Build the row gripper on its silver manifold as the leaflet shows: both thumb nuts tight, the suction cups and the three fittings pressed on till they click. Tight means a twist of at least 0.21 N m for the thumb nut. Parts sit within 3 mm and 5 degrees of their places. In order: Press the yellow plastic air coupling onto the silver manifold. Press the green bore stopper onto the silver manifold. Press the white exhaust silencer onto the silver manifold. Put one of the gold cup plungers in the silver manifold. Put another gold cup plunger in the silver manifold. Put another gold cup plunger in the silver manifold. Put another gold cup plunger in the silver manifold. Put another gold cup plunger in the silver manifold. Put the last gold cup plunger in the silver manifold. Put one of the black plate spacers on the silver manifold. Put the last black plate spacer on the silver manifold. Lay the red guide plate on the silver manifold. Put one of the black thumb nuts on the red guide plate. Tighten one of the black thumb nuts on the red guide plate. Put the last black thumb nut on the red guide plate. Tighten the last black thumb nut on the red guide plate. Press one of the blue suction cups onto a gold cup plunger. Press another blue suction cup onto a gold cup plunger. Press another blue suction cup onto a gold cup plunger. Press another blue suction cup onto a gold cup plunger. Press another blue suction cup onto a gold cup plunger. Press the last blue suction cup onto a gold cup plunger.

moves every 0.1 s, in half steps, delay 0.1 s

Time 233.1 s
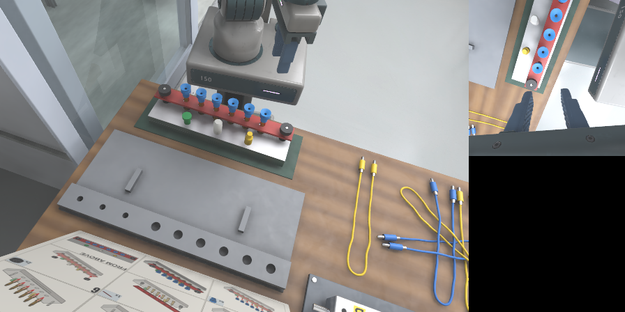C559 R531593359500600499486501599036e514512443

done
